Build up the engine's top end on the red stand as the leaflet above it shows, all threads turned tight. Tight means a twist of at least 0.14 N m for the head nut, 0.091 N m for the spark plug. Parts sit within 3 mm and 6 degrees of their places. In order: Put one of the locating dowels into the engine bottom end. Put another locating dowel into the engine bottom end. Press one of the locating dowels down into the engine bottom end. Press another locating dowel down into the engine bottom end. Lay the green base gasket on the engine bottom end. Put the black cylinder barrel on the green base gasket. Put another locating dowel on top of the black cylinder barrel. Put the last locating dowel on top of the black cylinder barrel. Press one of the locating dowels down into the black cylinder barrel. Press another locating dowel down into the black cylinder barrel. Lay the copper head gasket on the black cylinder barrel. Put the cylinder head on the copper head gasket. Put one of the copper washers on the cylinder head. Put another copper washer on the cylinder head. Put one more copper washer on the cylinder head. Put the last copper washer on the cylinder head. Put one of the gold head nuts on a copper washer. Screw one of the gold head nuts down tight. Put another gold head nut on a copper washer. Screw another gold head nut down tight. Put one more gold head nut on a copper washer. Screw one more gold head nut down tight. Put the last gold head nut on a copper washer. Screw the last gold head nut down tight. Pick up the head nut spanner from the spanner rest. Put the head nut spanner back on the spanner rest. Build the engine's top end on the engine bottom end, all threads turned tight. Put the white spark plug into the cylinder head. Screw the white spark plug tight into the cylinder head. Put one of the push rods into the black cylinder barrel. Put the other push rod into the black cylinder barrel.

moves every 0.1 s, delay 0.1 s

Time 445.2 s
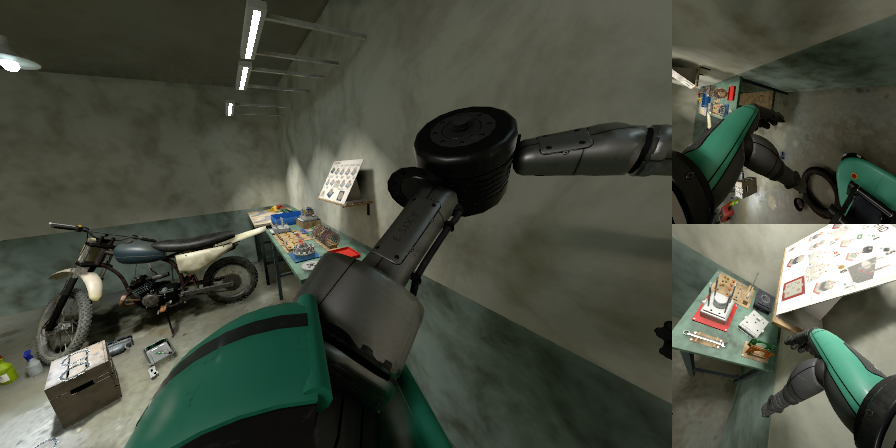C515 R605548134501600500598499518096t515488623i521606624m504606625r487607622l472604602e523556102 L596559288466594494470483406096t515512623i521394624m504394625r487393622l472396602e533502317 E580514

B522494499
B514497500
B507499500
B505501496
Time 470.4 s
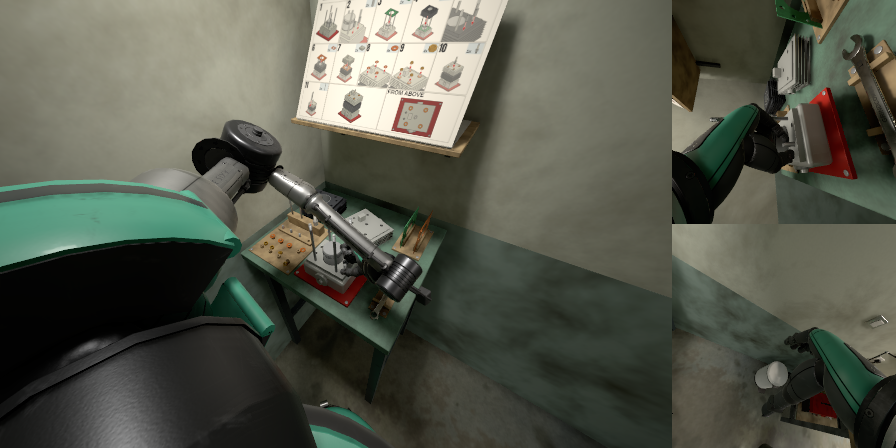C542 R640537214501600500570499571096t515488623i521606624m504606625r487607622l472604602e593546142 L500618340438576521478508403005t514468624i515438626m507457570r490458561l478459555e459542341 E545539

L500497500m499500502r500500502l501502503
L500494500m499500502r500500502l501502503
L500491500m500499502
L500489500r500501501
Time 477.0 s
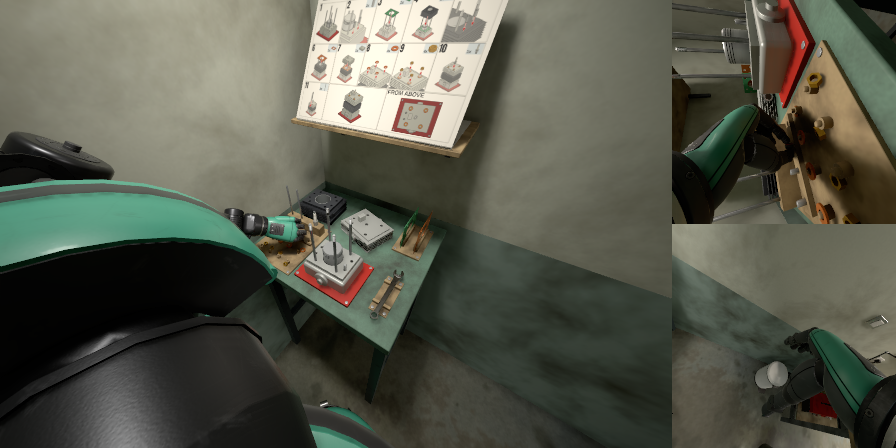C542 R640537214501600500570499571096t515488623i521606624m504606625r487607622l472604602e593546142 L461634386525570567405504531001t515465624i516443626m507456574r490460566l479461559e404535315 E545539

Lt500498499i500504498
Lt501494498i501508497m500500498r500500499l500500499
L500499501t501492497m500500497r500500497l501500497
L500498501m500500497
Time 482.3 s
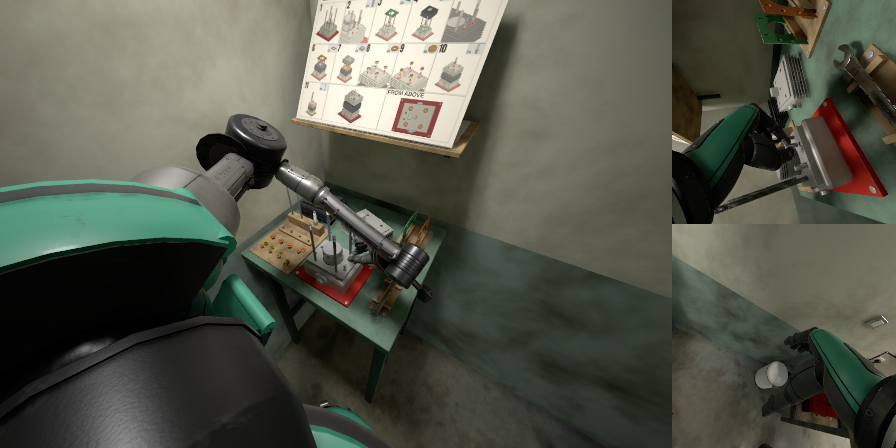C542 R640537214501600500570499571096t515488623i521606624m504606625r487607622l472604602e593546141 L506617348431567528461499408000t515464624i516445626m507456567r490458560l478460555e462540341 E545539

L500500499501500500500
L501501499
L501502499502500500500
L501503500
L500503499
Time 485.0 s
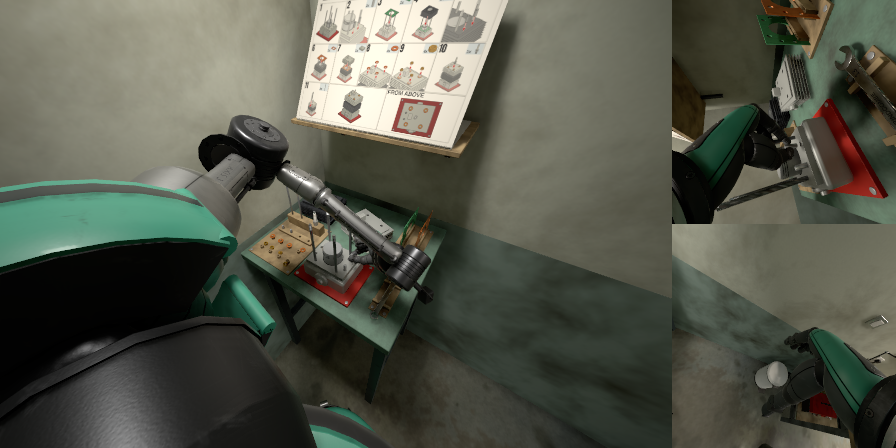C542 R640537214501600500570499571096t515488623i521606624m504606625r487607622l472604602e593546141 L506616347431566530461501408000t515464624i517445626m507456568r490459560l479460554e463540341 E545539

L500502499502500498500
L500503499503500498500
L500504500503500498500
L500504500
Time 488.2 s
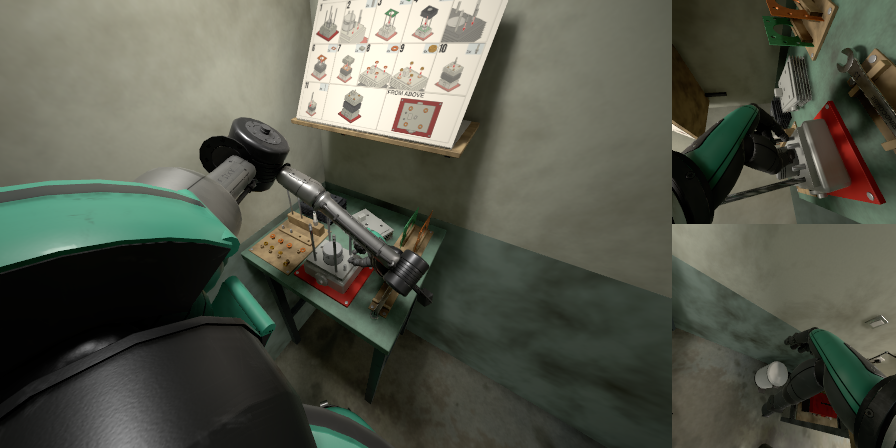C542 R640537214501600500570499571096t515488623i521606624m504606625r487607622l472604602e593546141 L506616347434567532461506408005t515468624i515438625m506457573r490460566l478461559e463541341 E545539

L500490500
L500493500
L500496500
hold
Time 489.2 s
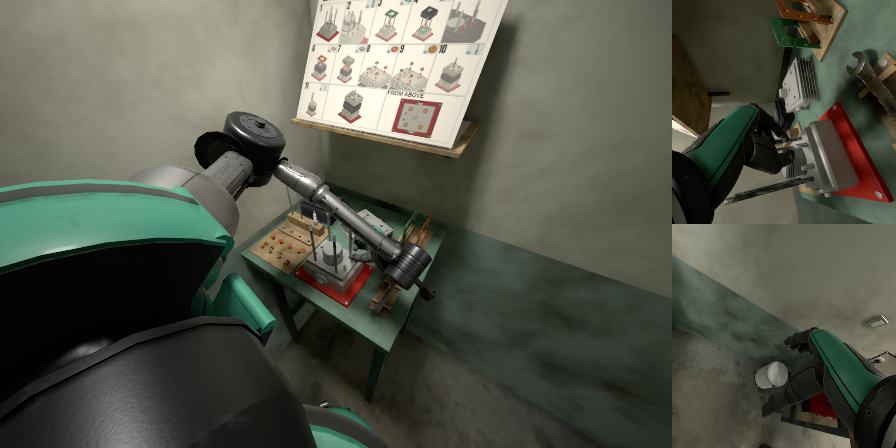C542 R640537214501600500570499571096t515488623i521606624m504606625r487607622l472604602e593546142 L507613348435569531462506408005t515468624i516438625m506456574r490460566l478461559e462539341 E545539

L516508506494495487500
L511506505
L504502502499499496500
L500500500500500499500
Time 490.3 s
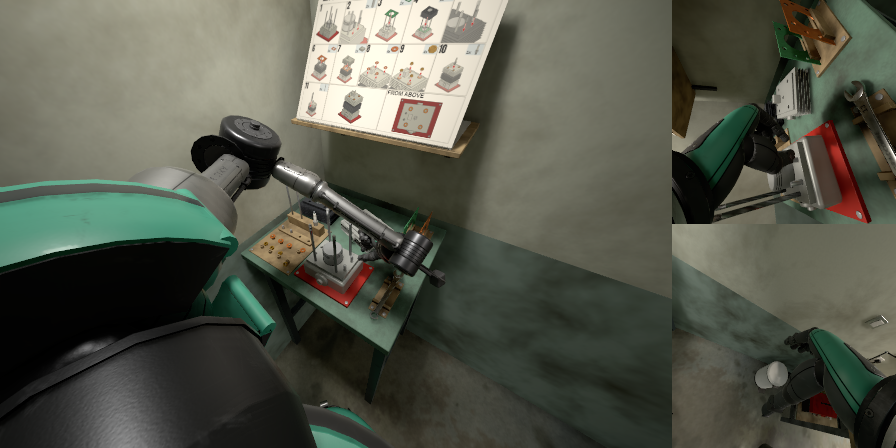C542 R640537214501600500570499571096t515488623i521606624m504606625r487607622l472604602e593546141 L512616349444579523468505405006t516468624i516437626m506456574r490460566l478461559e460540341 E545539

Lt544454469i507435479m497421543r494448553l493478540
Lt520447458i509451477m499402512r492405529l482435537
Lt494456464i509474482m501422480r494414498l479423511
Lt489476480m501465478r499454482l488443485
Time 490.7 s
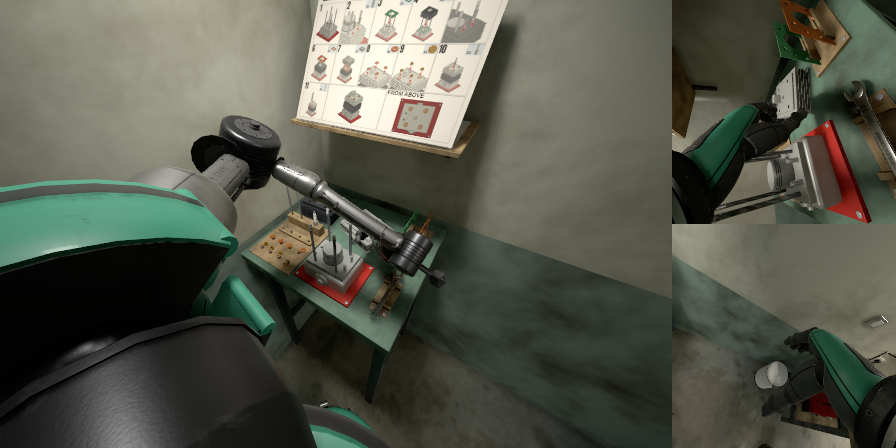C542 R640537214501600500570499571096t515488623i521606624m504606625r487607622l472604602e593546141 L512616349443579523468505405030t570422595i521370609m503382625r484407622l472436602e460540341 E545539

Lt493493495i503498498m500491491l497478486
Lt497503506i502508507m500522515r501507505l500495496
Lt493512514i503515513m500580518r503550517l503522513
Lt484517516i503520514m501605479r506592492l512565509
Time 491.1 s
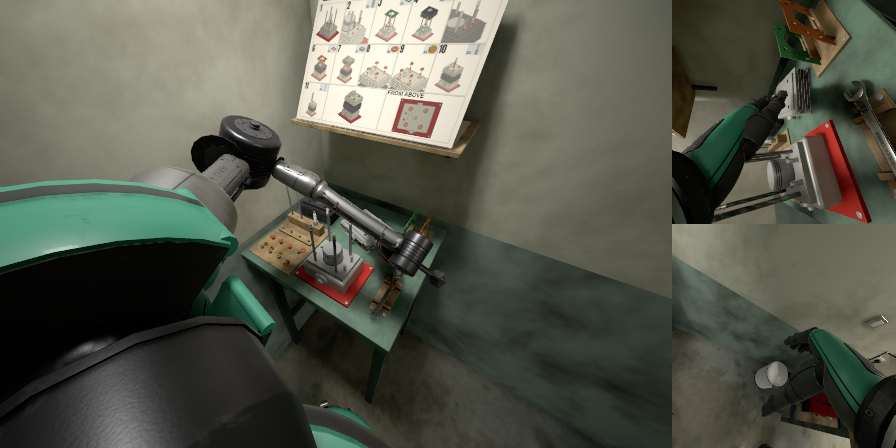C542 R640537214501600500570499571096t515488623i521606624m504606625r487607622l472604602e593546141 L512616349443579523468505406025t559399578i527363604m504355609r483364606l459381589e460540341 E545539

Lt478518511i501521512m501577442r507583451l517578474
Lt482511506m501529447r499543442l513551453
Lt490506502r500508466l507515464
Lt498502500m500500493r501500488l503500485
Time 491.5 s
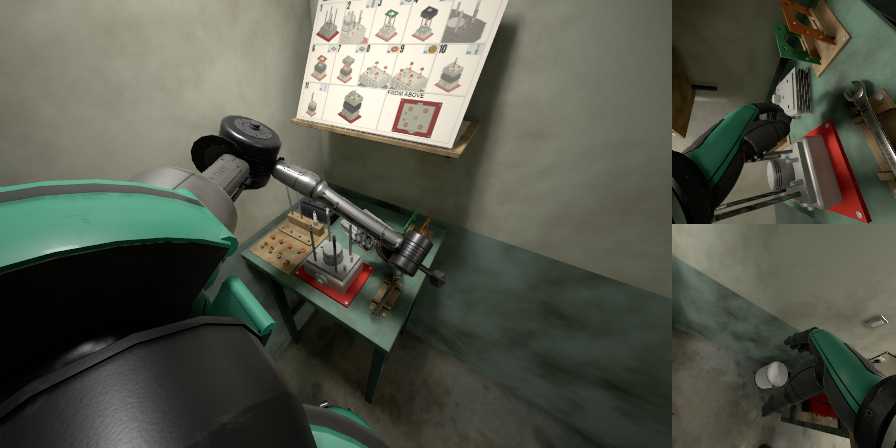C542 R640537214501600500570499571096t515488623i521606624m504606625r487607622l472604602e593546141 L512616349443579523468505405000t535419594i529388620m505460571r489463571l476463571e460540341 E545539

Lt500502500i500501501r501500498l501500497
L504501501499498497500t500502500r501500498l501500498
L510505503497494492500r500499498l500500498
L514506502497490489500
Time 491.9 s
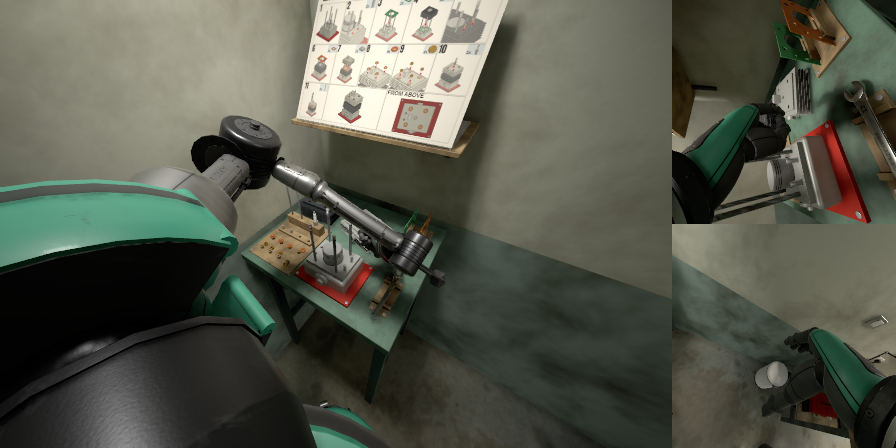C542 R640537214501600500570499571096t515488623i521606624m504606625r487607622l472604602e593546141 L513617350444580523469505405000t533421595i529390621m505460564r490463561l478463557e460540341 E545539

L513504498498487491500
L512500495499485493500
L511497493500484493500e515503499
L511495494500484493500e513501499
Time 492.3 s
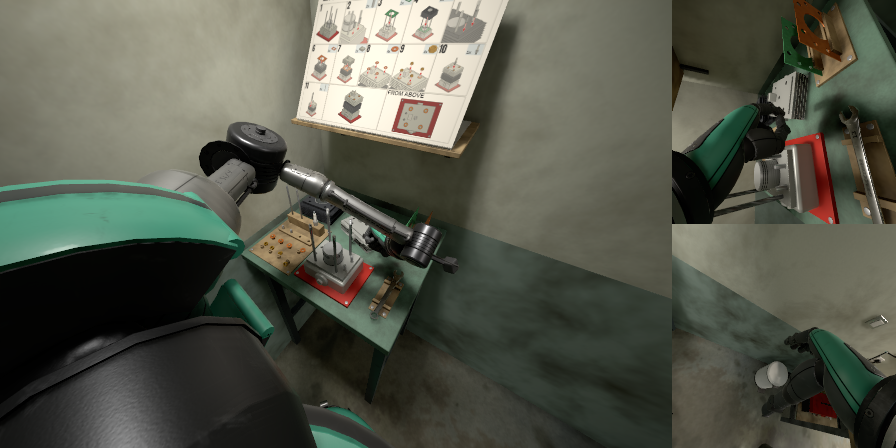C542 R640537214501600500570499571096t515488623i521606624m504606625r487607622l472604602e593546141 L518619349452587511486505401000t532422595i528390622m505460564r490462559l478463555e463542341 E545539

L512495495500484492500
L513495496499484491500
L514496496499484490500
L514495497499485489500
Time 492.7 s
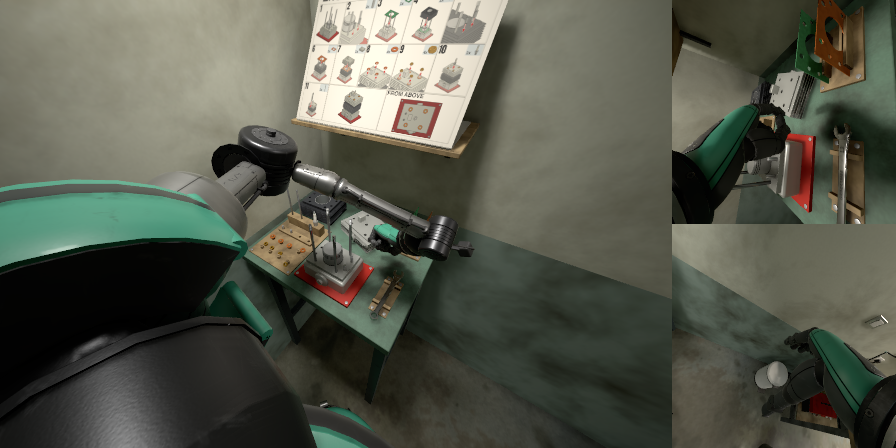C542 R640537214501600500570499571096t515488623i521606624m504606625r487607622l472604602e593546142 L524617346461592501509505401000t532422595i528390622m505460564r490462559l478463555e467543340 E545539

L513495497499485489500
L510495497498485489500
L507495497498485490500
L503495496498484490500
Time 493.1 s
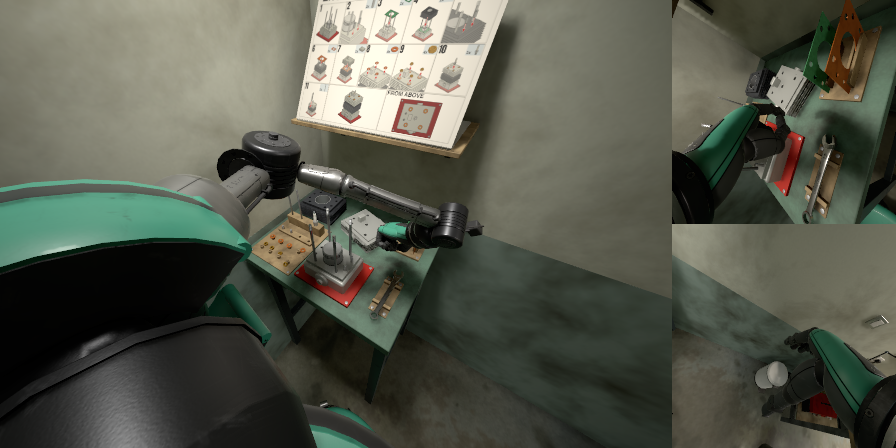C542 R640537214501600500570499571096t515488623i521606624m504606625r487607622l472604602e593546141 L530615344476597492531500405000t532422595i528390622m505460564r490462559l478463555e469545340 E545539

L498494495498484490500e491499501
L494493495498484490500e486497502
L490492494498484490500
L485493493498483491500
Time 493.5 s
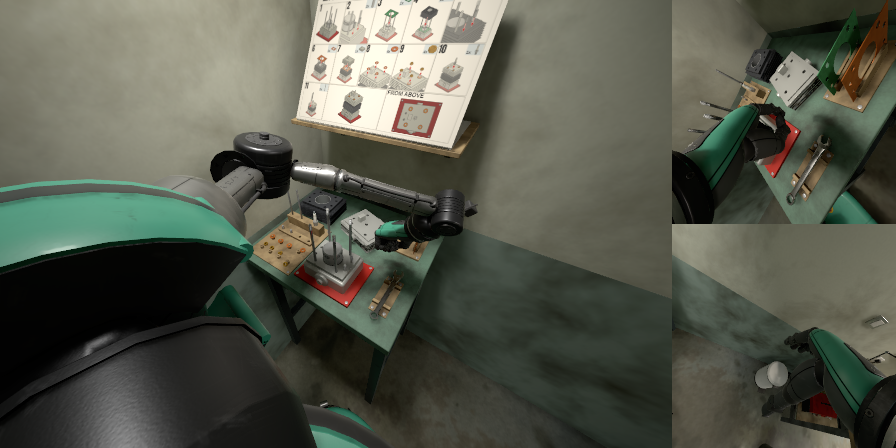C542 R640537214501600500570499571096t515488623i521606624m504606625r487607622l472604602e593546141 L530613342493599486551492415000t532422595i528390622m505460564r490462559l478463555e465545340 E545539

L482492492497483491500
L478492492497483492500
L475492491497483492500
L475494492497485493500
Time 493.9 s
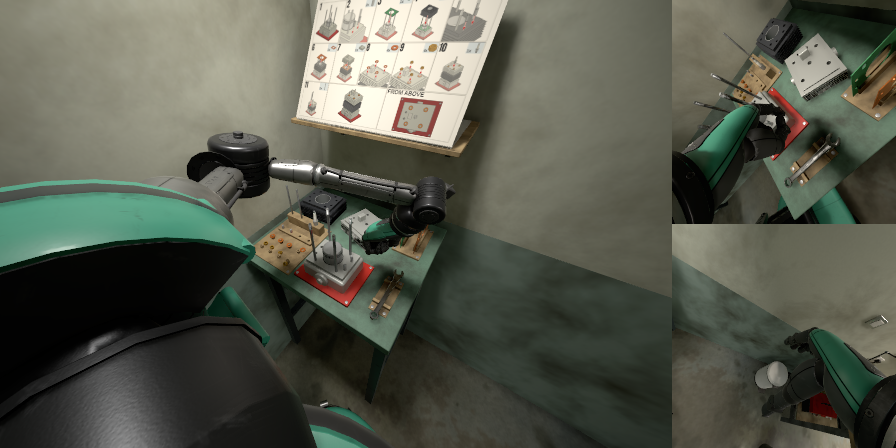C542 R640537214501600500570499571096t515488623i521606624m504606625r487607622l472604602e593545141 L524610339509598484569482430000t532422595i528390622m505460564r490462559l478463555e454544340 E545539

L478498493497487494500
L484502495498491496500
L492505497
L498505499
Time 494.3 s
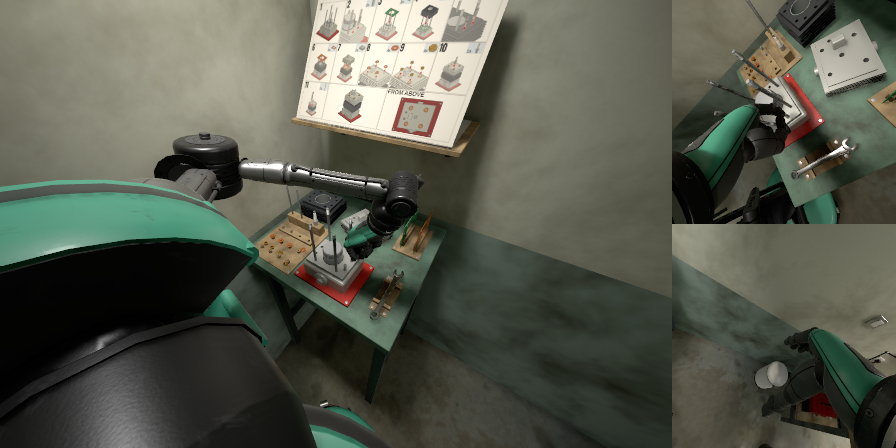C542 R640537214501600500570499571096t515488623i521606624m504606625r487607622l472604602e593545141 L515608336521596483579473444000t532422595i528390622m505460564r490462559l478463555e443544338 E545539

L500503500500500500500
hold
hold
hold
hold
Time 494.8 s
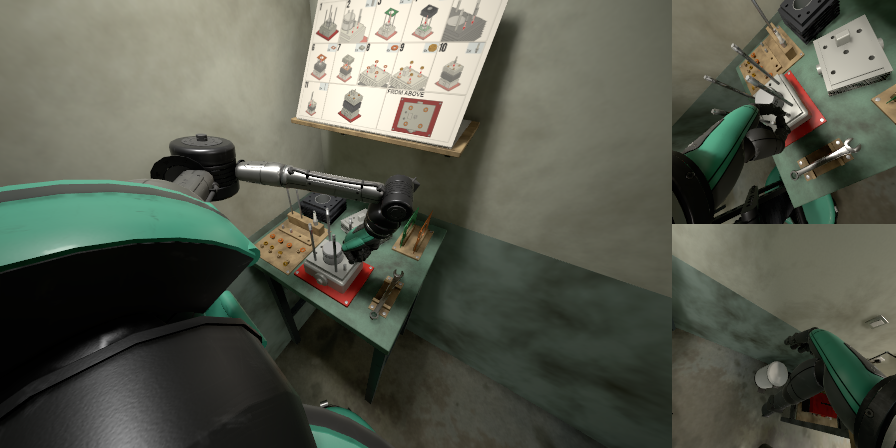C542 R640537214501600500570499571096t515488623i521606624m504606625r487607622l472604602e593545141 L515610336522596483579473445000t532422595i528390622m505460564r490462559l478463555e442544338 E545539

L500500501
L500502501
L500504501
L500505500
L501506499
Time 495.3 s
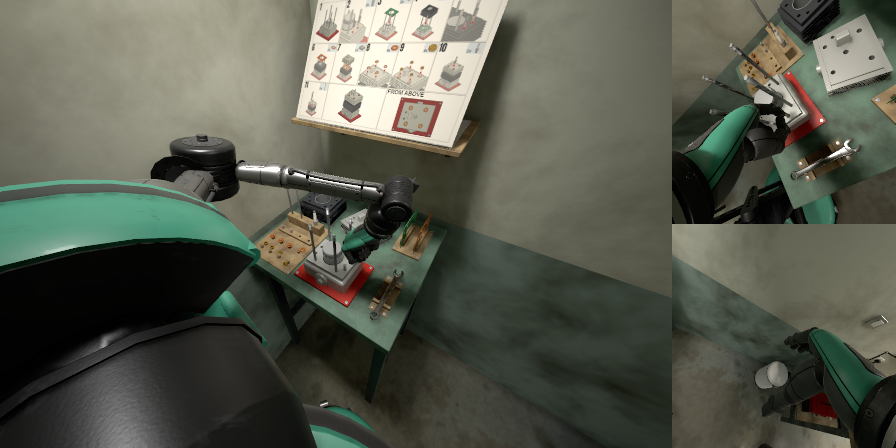C542 R640537214501600500570499571096t515488623i521606624m504606625r487607622l472604602e593545141 L515611336522596483579473445000t532422595i528390622m505460564r490462559l478463555e442545338 E545539

L501507499
L501507499
L500506499
hold
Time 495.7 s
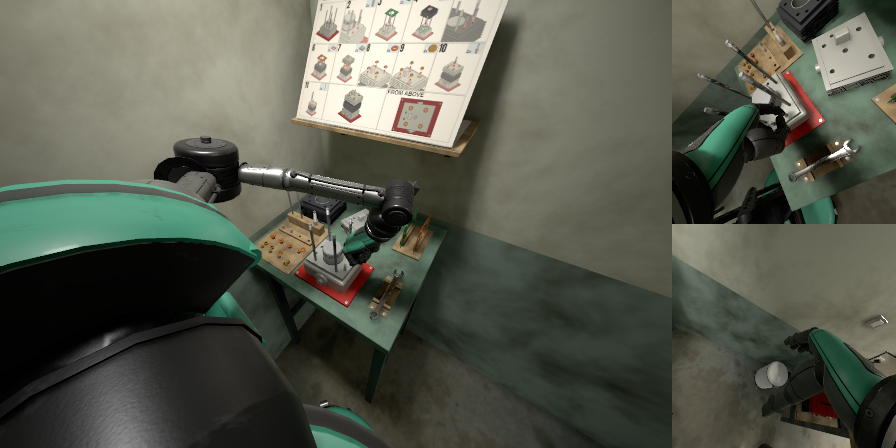C542 R640537214501600500570499571096t515488623i521606624m504606625r487607622l472604602e593545142 L515612336521596484579474445000t532422595i529388621m505460564r490462559l478463555e443545339 E545539

Li500503501
hold
Li500503501
hold
L501505499i499503501
Li499504501
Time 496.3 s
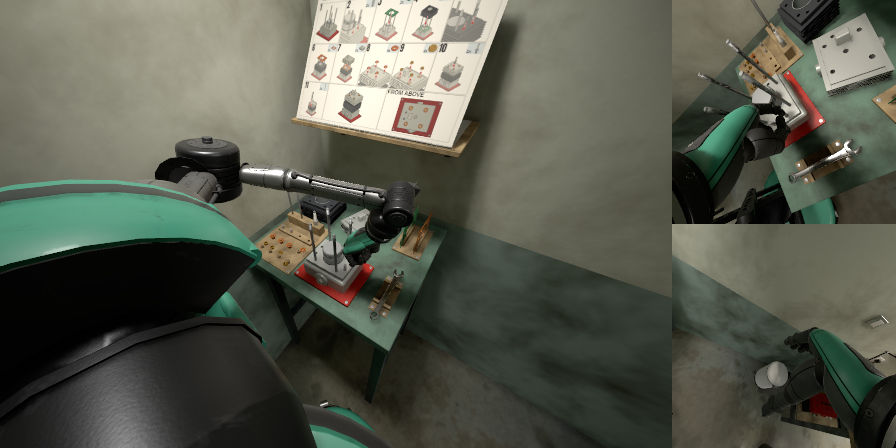C542 R640537214501600500570499571096t515488623i521606624m504606625r487607622l472604602e593546142 L515613336521597485579475444000t532422595i529389621m505460564r490462559l478463555e443546339 E545539

L501506498
L500508498
L500508498i499505502
L500507498
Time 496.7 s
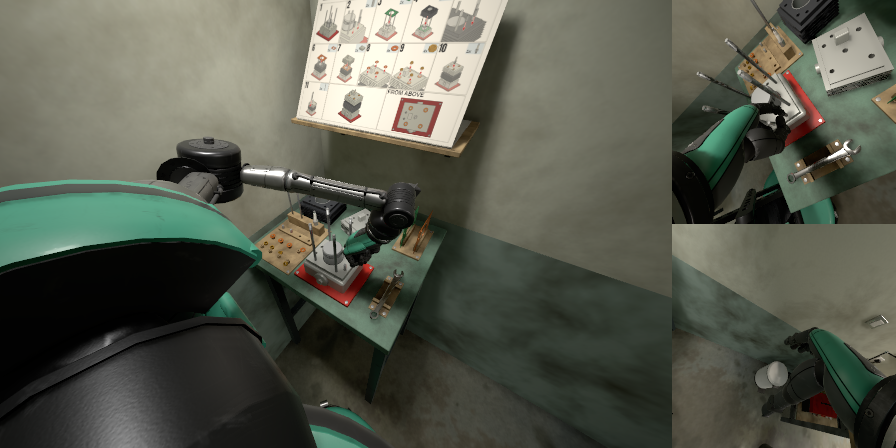C542 R640537214501600500570499571096t515488623i521606624m504606625r487607622l472604602e593545142 L515613336520597486579475444000t532422595i529390621m505460564r490462559l478463555e444546339 E545539

L500507498
hold
Li498505502
hold
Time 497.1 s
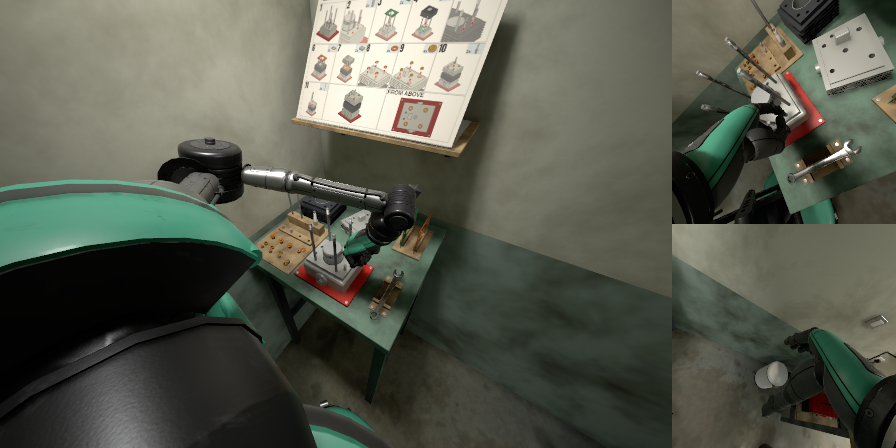C542 R640537214501600500570499571096t515488623i521606624m504606625r487607622l472604602e593545142 L515613336520597486579476444000t532422595i529390621m505460564r490462559l478463555e444546339 E545539

hold
L500507498
L499508498i498505503
L499509498
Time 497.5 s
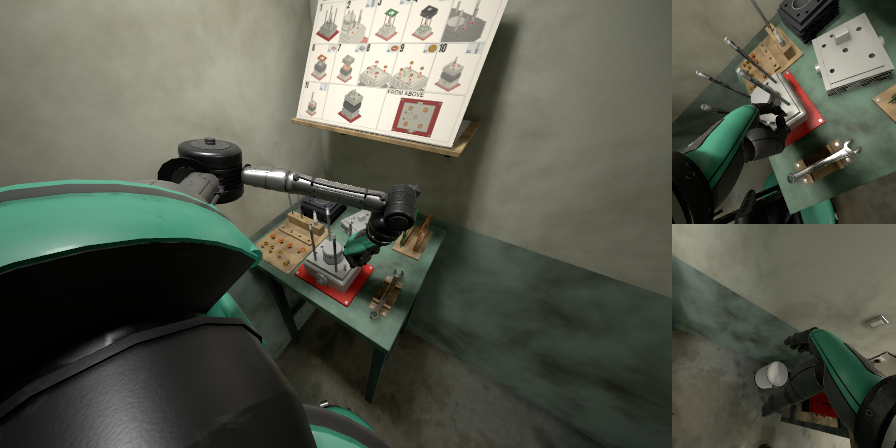C542 R640537214501600500570499571096t515488623i521606624m504606625r487607622l472604602e593545142 L515614336520597486579476444000t532422595i529391621m505460564r490462559l478463555e444546339 E545539

L499510498i498504502
hold
L499510499i498503501
hold
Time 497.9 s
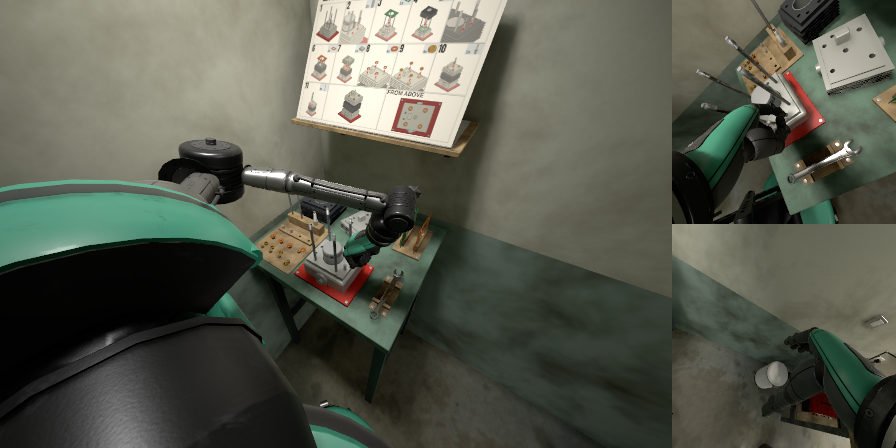C542 R640537214501600500570499571096t515488623i521606624m504606625r487607622l472604602e593546142 L515614336520597487579476444000t532422595i529391622m505460564r490462559l478463555e444546339 E545539

hold
L499510499i498502501
L499511499
L498512499
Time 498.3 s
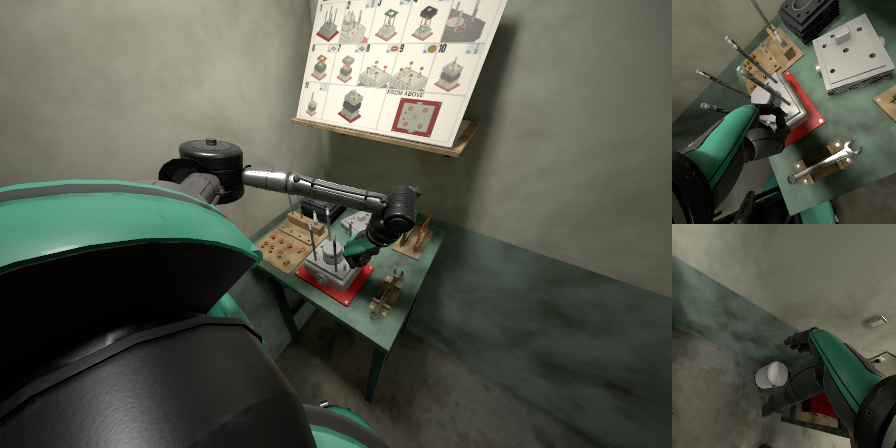C542 R640537214501600500570499571096t515488623i521606624m504606625r487607622l472604602e593546142 L515614336520597487579477444000t532422595i528391622m505460564r490462559l478463555e444546339 E545539

L498512499
L498512499i500501500
L498513500
Li501501500
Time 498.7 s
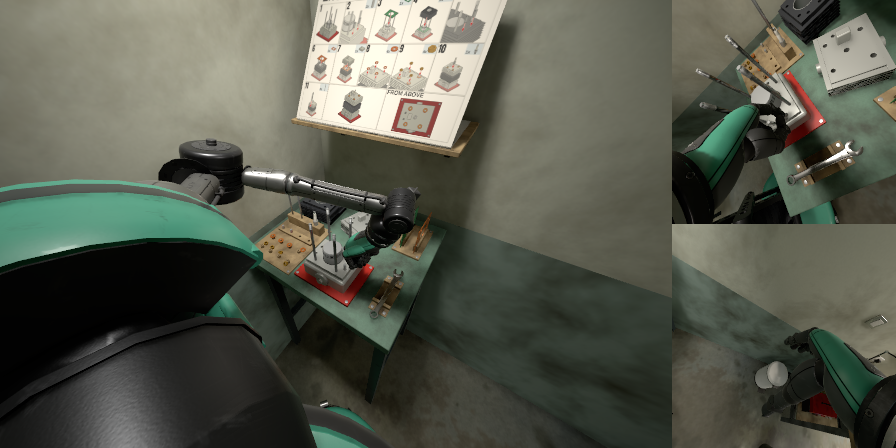C542 R640537214501600501570499571096t515488623i521606624m504606625r487607622l472604602e593546142 L515614336519597488579477444000t532422595i527391622m505460564r490462559l478463555e444547339 E545539

hold
L499511499i501501501
hold
hold
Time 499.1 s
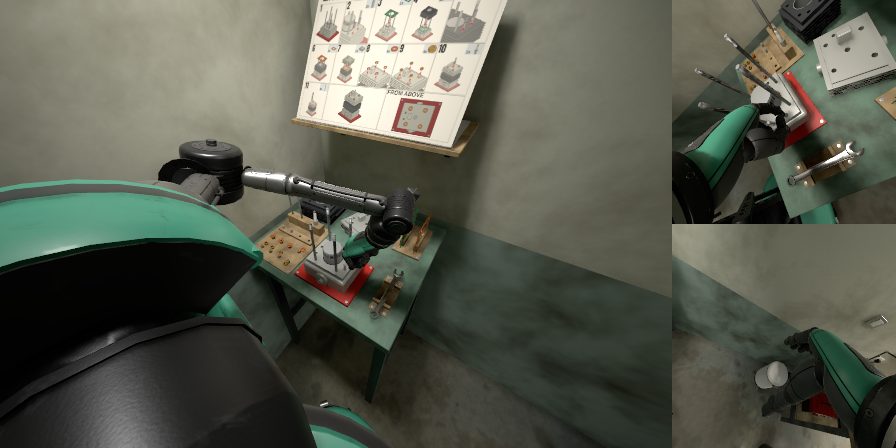C542 R640537214501600501570499571096t515488623i521606624m504606625r487607622l472604602e593546142 L514615337519597488580477444000t532422595i528391621m505460564r490462559l478463555e444547339 E545539

L500511499
L500513500
L501514500
L501514500495500497500
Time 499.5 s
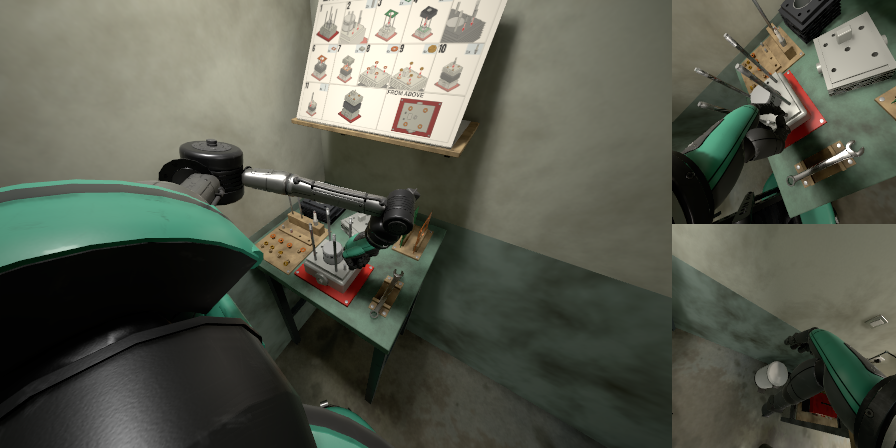C542 R640537214501600501570499571096t515488623i521606624m504606625r487607622l472604602e593546142 L514615337519597488580477444000t532422595i528390621m505460564r490462559l478463555e444547339 E545539

hold
Li501503502
hold
Li502504502
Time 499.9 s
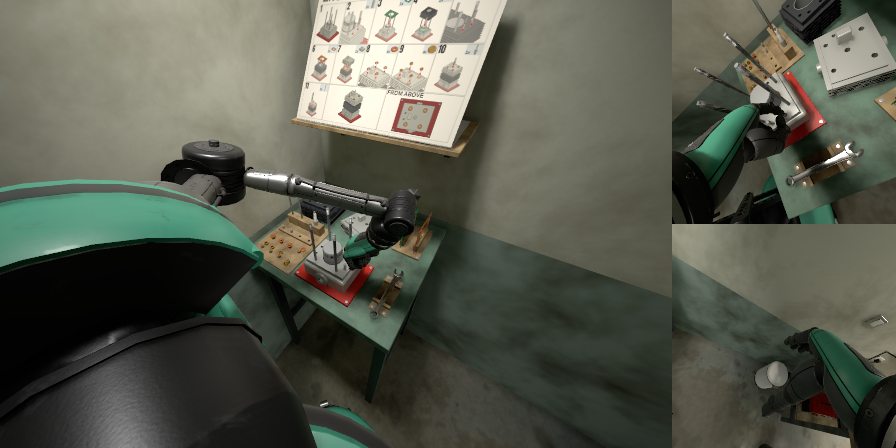C542 R640537214501600501570499571096t515488623i521606624m504606625r487607622l472604602e593546142 L515616337519598489580478444000t532422595i528389621m505460564r490462559l478463555e445547340 E545539

hold
L500512500i502505502
L500511500
L501509500
L501506500i501505502
